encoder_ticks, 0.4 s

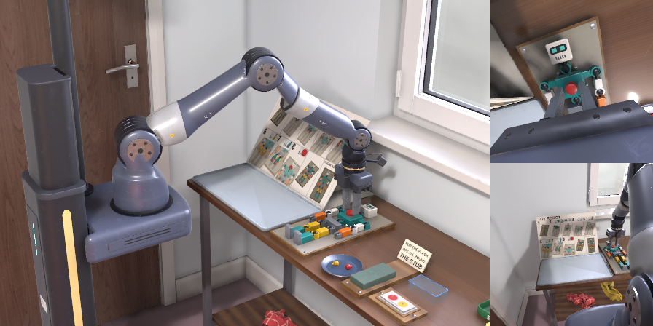R joints 18 67 55 0 57 -19, 622 -185 56, 0 0 -100, 1 -100 0, 30. Torso joints 463. Base. Camera -629 -1614 1032, 48 77 -41, 85 -53 0
2257,2813,2678,2052,2701,1832,30,463,0,0,2048

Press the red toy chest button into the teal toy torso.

2265,2698,2741,2052,2754,1824,30,463,0,0,2048
